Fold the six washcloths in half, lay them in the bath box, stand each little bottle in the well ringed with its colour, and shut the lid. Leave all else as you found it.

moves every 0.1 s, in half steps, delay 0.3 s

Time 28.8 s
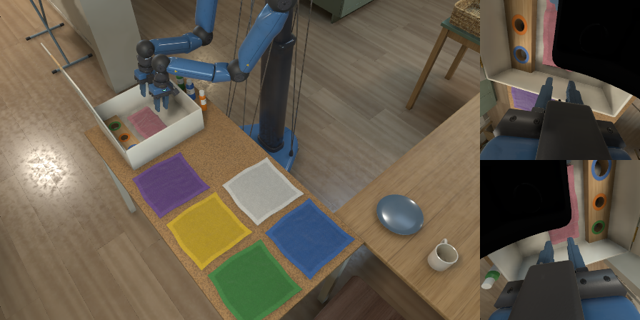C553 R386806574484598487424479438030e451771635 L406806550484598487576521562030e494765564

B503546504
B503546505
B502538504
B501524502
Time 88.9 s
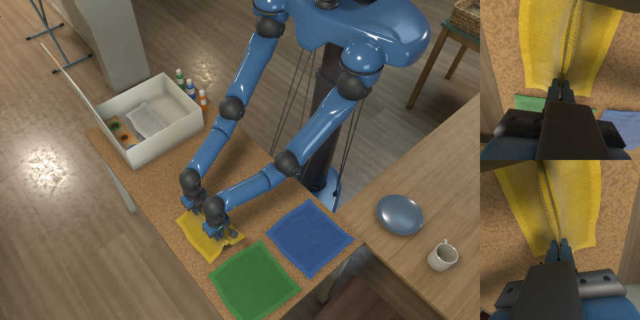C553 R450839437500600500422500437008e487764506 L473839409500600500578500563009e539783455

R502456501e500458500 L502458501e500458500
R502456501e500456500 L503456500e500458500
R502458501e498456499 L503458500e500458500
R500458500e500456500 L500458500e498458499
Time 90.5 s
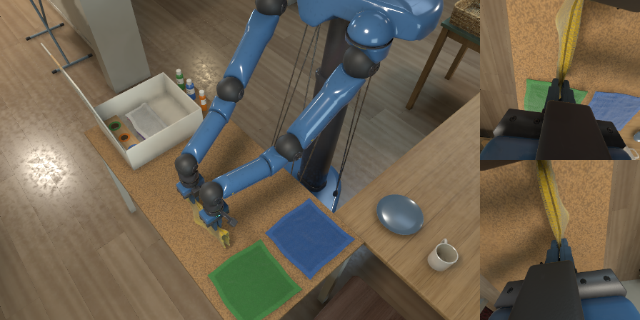C553 R450817437500600500422500438007e487738506 L473817409500600500578500563009e539758455

R494452529493498512500 L494452529491500511500
R491444539488498514500 L489446538488500514500
R485440550486500517500 L485440550486500517497
R477438562486500520500 L479438560485500518500
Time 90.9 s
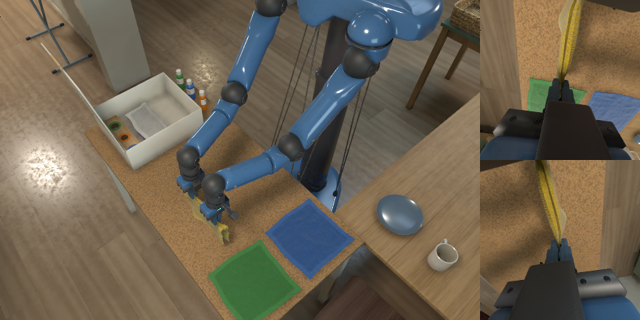C553 R450810440495600496422493438007e490749512 L472810413495600496578506562007e541762458

R471442569487500518500 L472444568486500517500
R466450576489500517500 L464450574487500515500
R459458578487500515500 L460458576487500515500
R453466578487500515500 L456466578487500515500
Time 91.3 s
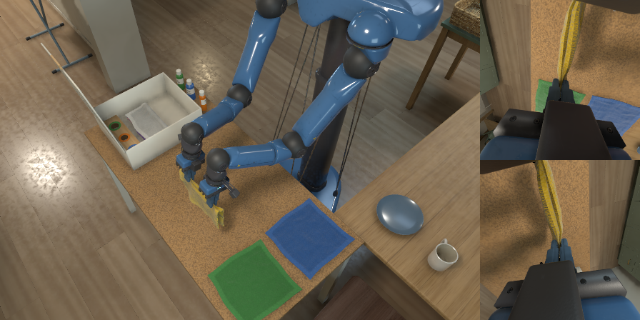C553 R446797452482597486424477439007e495764524 L468797424482597486576523561007e545768466

R450474578489500517500 L453472578488500514500
R449480580491500514500 L450480578490500512500
R449486580494500508500 L448488579492500509500
R446490580496500505500 L445492579
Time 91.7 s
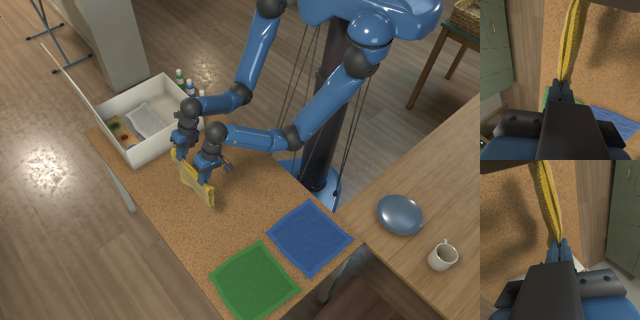C553 R436788469471593477428463442007e496772537 L459788441471593477573537558007e544771476

R443494578499500504500 L445492579499500504500
R442494576499502504500 L443494578499500504500
R442494576497502503500 L443496575497500503500
R443496572497500503500 L444494570497500503500
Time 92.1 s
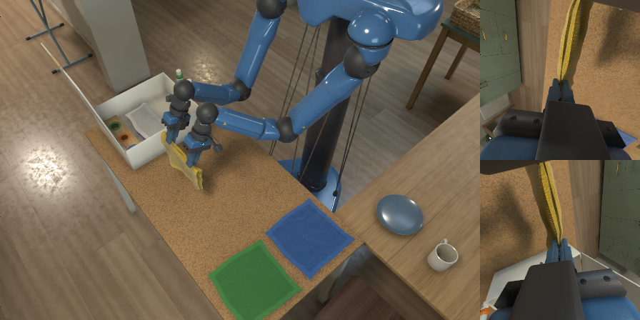C553 R427786485467590473430457443007e494776547 L449786457467590473571543556007e539769484

R448498563499500504500 L448496563497500503500
R455498551 L454498553
R465498539497500503500 L465498539
R477498525 L478498523500500503500
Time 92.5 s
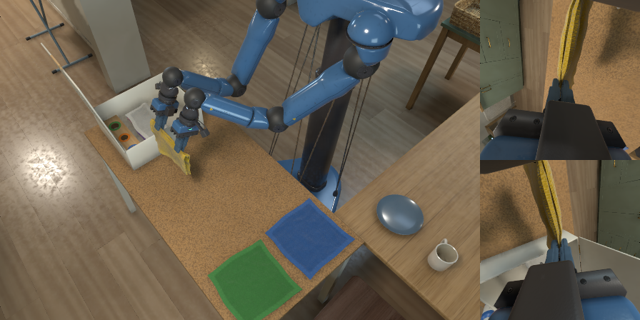C553 R412785503464589471431454444007e490777554 L434785475465589471570545556007e531762492

R491498511 L491498511
hold
L501498498499500502500
R500498500
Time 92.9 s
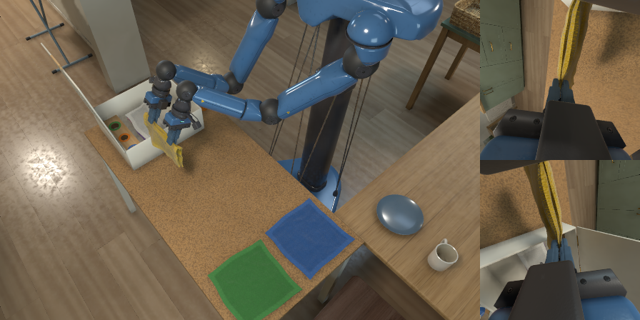C553 R405785511463588470431453445007e487776558 L427785483464589471569546555007e525757496

hold
hold
B500498500
B500491500
